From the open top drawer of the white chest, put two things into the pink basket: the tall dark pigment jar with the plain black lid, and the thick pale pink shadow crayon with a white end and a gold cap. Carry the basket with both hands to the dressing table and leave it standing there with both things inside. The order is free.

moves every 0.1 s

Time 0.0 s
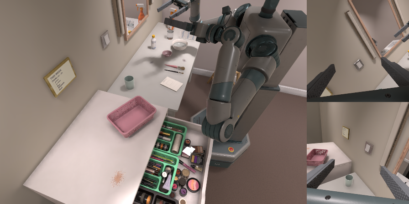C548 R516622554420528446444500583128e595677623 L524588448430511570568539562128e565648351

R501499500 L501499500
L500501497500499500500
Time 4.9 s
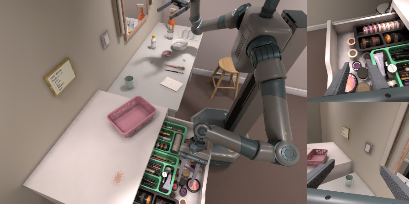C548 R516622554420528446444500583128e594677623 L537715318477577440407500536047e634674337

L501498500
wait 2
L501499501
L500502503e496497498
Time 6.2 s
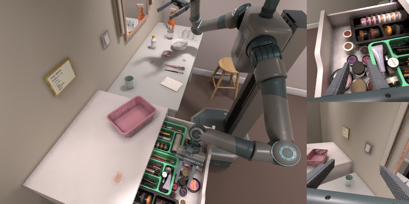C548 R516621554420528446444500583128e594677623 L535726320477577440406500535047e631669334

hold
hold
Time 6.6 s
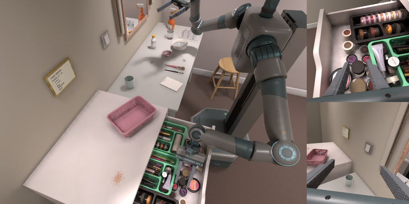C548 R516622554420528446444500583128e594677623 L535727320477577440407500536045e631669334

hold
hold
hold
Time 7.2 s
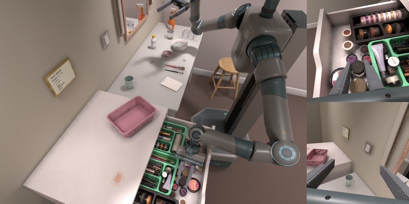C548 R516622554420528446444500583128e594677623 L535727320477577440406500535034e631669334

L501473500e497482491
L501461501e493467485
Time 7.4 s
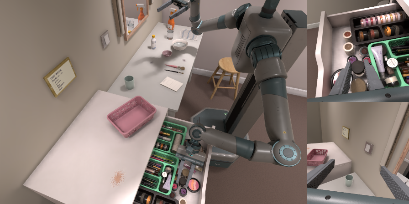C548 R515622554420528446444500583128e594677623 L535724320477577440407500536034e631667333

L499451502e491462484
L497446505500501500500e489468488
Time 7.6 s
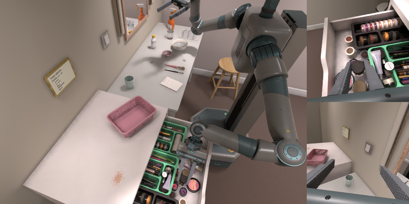C548 R516621554420528446444500583128e594677623 L535715320477577440407500536034e630660330

L488446512500504500500e482471491
L478448520500507500500e474476494
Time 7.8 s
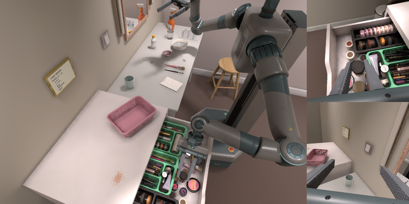C548 R516622554420528446444500583128e594677623 L534706321476577441407500537034e628656329

L470450528500509500500e465472495
L467454531500510500500e462463495
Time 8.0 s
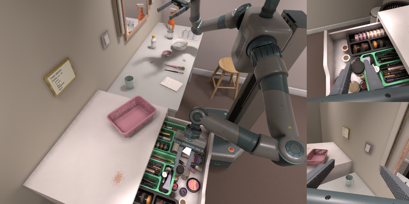C548 R516621554420528446444500583128e594677623 L528697326473577442409500542034e622651328

L471463528500509500500
L477474522500508500500
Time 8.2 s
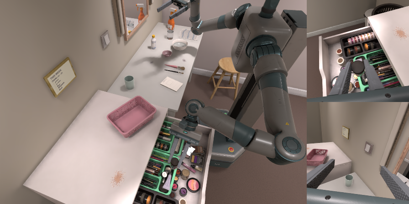C548 R515622554420528446444500583128e594677623 L523691330471577443411500546034e616643326

L482483518500506500500
L484485516500506501500e483479500
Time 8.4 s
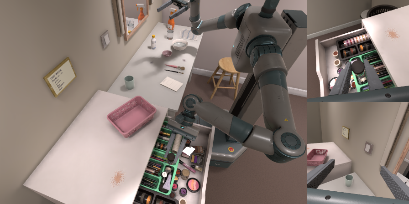C548 R515622554420528446444500583128e594677623 L519687334468577444414501551034e612638326

L484485516500506501500e483499504
L480486520501507500500e480523509
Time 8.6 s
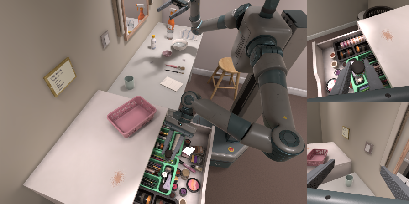C548 R516622554420528446444500583128e594677623 L516685336466576445415500553034e609636326

L474486525501508500500e473539515
L468487530500510500500
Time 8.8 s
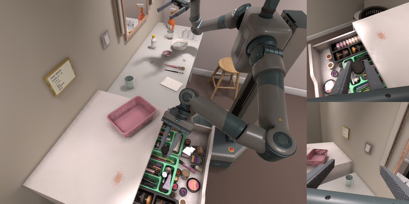C548 R516621554420528446444500583128e594677623 L511682341464577448418500557034e605642328

L462487537500512501500
L456488543499514501500e455528526
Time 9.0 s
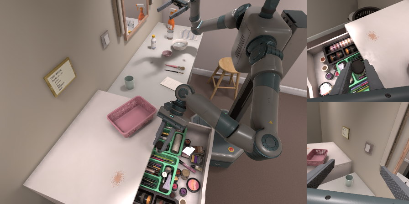C548 R515621554420528446444500583128e594677623 L505680346460577450422500563034e599649332

L452491546500515501500e455513524
L451493547500515501500e456504523
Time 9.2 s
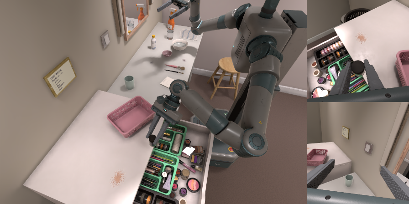C548 R515622554420528446444500583128e594677623 L496679354456577454428501569034e590652336

L451496547500516501500
L451498548500516501500
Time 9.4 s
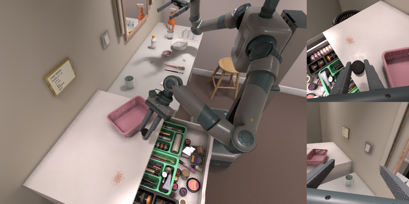C548 R515622554420528446444500583128e594677623 L489678360453577457433501574034e583653340

L451500548500516501500
L451500548500516501500
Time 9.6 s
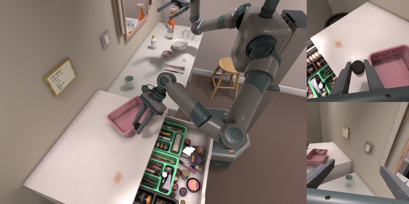C548 R516622554420528446444500583128e594677623 L478678370448577463442501582034e575656346

L451500548500516501500
L452500547500515501500
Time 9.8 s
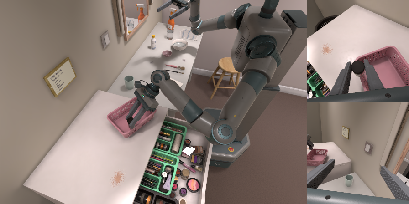C548 R515622554420528446444500583128e594677623 L471679376446577466448501586034e569658352

L456500543501514501500
L462500538501512501500
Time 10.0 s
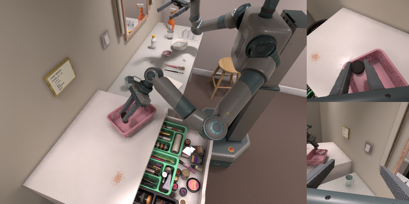C548 R515622554420528446444500583128e594677623 L460679386442577473458501591034e563659358

L472500528500510501500
R502499500 L482500519500506501500
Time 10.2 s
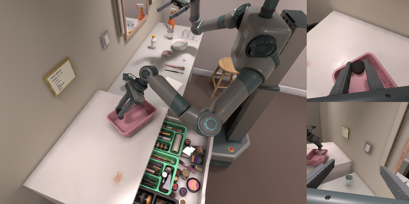C548 R515622554420528446444500583128e594677623 L454679392440577477464500593034e559659362

L492499509500503501500
hold
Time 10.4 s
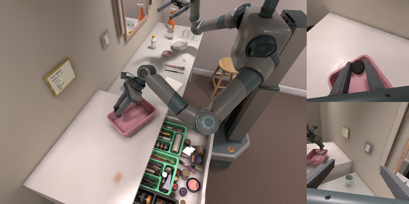C548 R516622554420528446444500583128e595677623 L452679394439577478467500594034e557659363

hold
hold
hold
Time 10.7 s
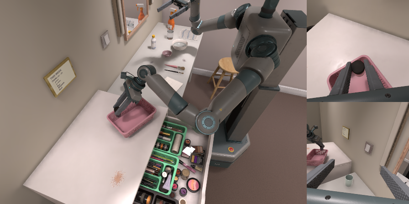C548 R516622554420528446444500583128e595677623 L452679394439576479467500594034e557659363

hold
L501499499
hold
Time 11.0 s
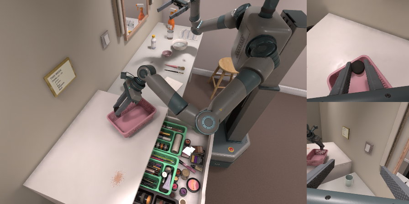C548 R516622554420528446444500583128e595677623 L452679394439576478467500594034e557659363

hold
hold
L503501503
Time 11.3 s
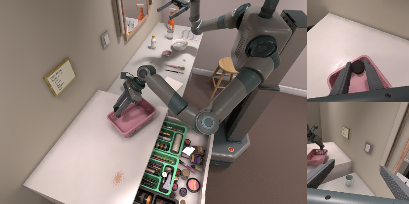C548 R516622554420528446444500583128e595677623 L452679394439576478467500594034e557659363

L505505507
L505517507
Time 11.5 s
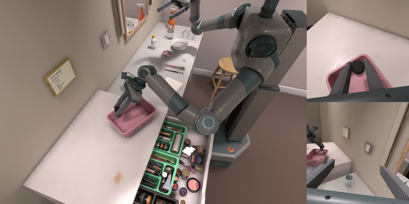C548 R516622554420528446444500583128e595677623 L452681395439576478467500594034e558660363

L504529505
L502539503
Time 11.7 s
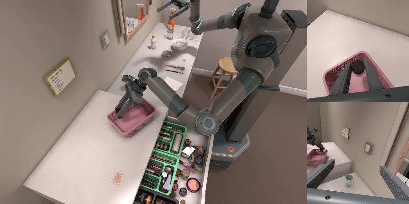C548 R516622554420528446444500583128e595677623 L453686396439576478467500594034e559662364

L501541501
L501535500
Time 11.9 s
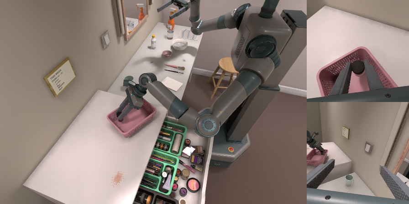C548 R516622554420528446444500583128e595677623 L453692396439576478467500594034e560665364

L502527500
L502518501
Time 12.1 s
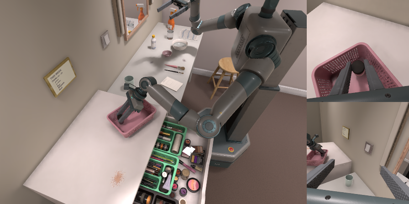C548 R516622554420528446444500583128e594677623 L453699396439576478467500594034e562667364

L501511501500500500515
L501506501
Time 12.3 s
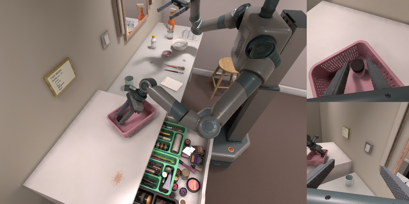C548 R516622554420528446444500583128e595677623 L453701396439576478467500594049e562668364

hold
hold
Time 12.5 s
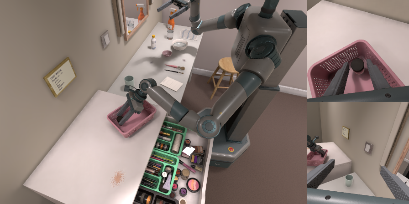C548 R516622554420528446444500583128e595677623 L453701396439577478467500594049e562669364

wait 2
L501493500
L501486500
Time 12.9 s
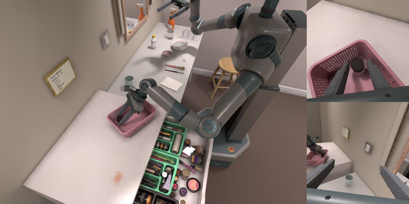C548 R516622554420528446444500583128e595677623 L453701396439577478467500594049e562669364

L501473500
L503464498500501500500
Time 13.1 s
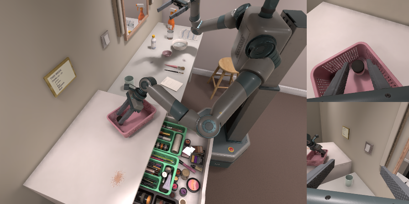C548 R516622554420528446444500583128e595677623 L453697396439577478467500594049e561667364

L510461487500504500500
L520466474500507500500
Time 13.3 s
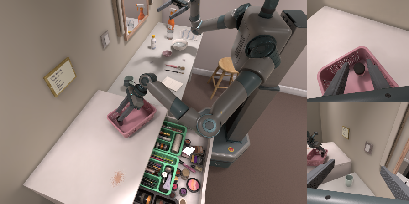C548 R515622554420528446444500583128e595677623 L454691395439577479468500595049e561664362

L530477461500510501500
L536489454501512501500
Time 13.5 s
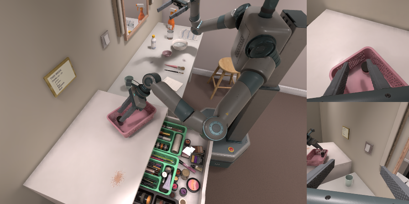C548 R515622554420528446444500583128e595677623 L458686389438576483474500596049e567661355

L539497451501513500500
L539499451500513500495
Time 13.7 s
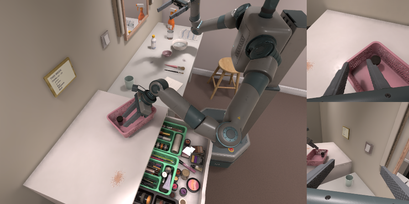C548 R516621554420528446444500583128e595677623 L465685381436576488481500598049e578656345

L539501452500514500500
L539504452500514500500
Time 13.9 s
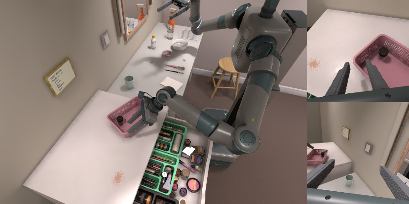C548 R516622554420528446444500583128e595677623 L472686372435576493489500599044e589650336

L539509452500514500500
L539513453500513500496
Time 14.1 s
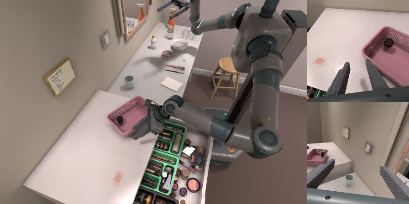C548 R516622554420528446444500583128e595677623 L479687364435576499498500600044e600639329

L538519455500513500500
L536522457501513500495
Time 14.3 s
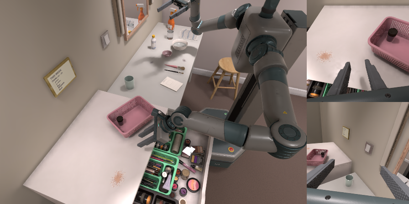C548 R516621554420528446444500583128e595677623 L486691355435576504506500600040e609625325

L533523461501512501500
L530521463500511501500
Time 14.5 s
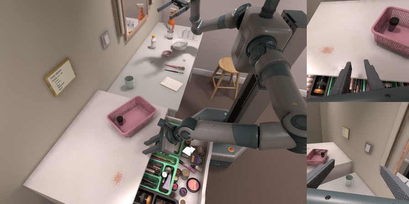C548 R516622554420528446444500583128e595677623 L492695348436576510514499599035e613613325

L526522467500510501493e509483500
L520527472500510501500e507506498
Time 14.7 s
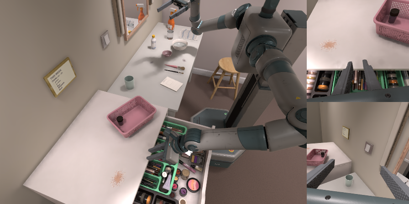C548 R516622554420528446444500583128e594677623 L496698344436576513519500598028e615608325

L515533477500510501500
L506538487500510500500
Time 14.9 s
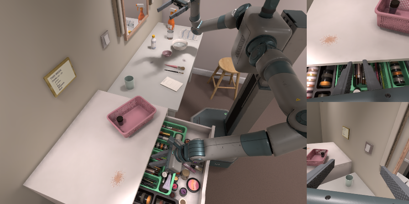C548 R516621554420528446444500583128e594677623 L500705338436575517526499597028e616611324

L498541496499508500500
L494535503500506500500
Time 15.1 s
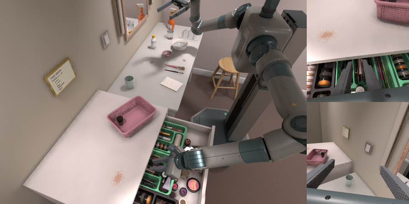C548 R516621553420528446444500583128e595677623 L500712336438575521531499595028e614617324

L495524504499504500500
L498512503
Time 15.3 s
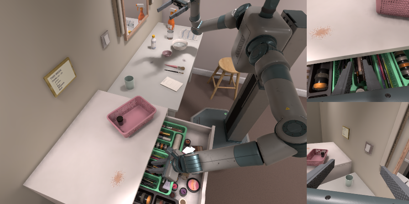C548 R515622554420528446444500583128e595677623 L498718337438575523534500594028e612622324

L500504502
hold
